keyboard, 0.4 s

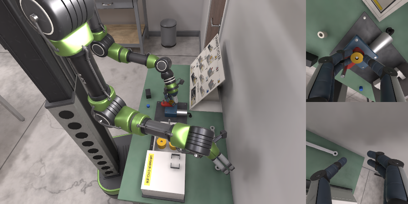R 211 705 275, 59 78 -22, 28 -45 -85, 48, tips 0 -33 145, 12 32 147, -12 32 147. L 41 822 689, 0 100 1, 50 1 -87, 23, tips 0 22 146, 12 -19 147, -12 -19 147. Base. Camera 901, -6 76 64, 100 8 0

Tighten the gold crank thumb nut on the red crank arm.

L> a2 e45 x18 thumb 0 -16 -7 index 0 14 -5 middle 0 14 -5
